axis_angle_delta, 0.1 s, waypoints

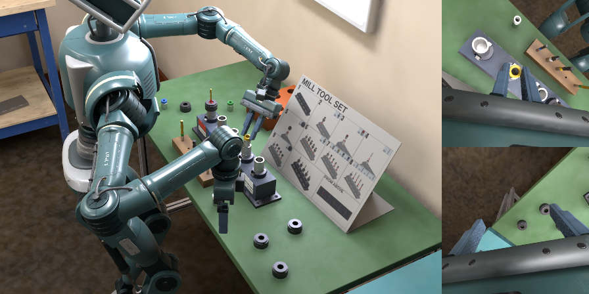R 261 -450 1029, 0 0 -100, 29 96 -1, 110. L 412 -102 988, -45 -28 -85, -67 74 11, 20. Base. Camera 35 -1440 2014, 17 77 -61, 98 -21 0

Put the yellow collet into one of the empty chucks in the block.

right position: 0.0 0.0 0.0
left position: -0.3 0.4 -1.3; rotation: -0.70 -0.72 0.00 4.7; gripper: 1.0
base: 0.0 0.0 0.0
